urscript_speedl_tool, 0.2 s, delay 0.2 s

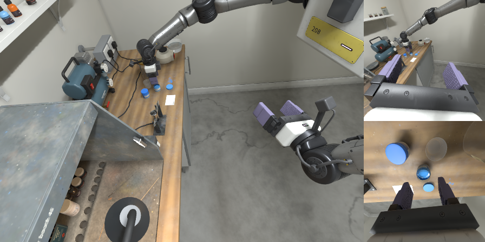R -231 643 807, 0 100 0, -6 0 100, 58. L 199 409 331, -35 3 94, 87 38 32, 94. Base. Camera 731, -10 79 61, 99 12 0

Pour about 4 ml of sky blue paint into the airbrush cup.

speedl(in_tool([0.000, 0.000, 0.000, 0.00, 0.00, 0.00]), a=5) # right
rq_move(98) # right
speedl(in_tool([0.000, 0.000, 0.000, 0.00, 0.00, 0.00]), a=5) # left
rq_move(0) # left
set_base([0.000, 0.000, 0.00])
